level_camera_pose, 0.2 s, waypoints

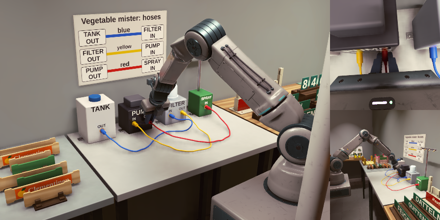R -58 585 1356, -26 87 42, 84 -1 54, 14. Camera 1490, 1 37 93, 100 -1 0
R485646589474587542584499554014

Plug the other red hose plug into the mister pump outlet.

R486646589474587542584499554026
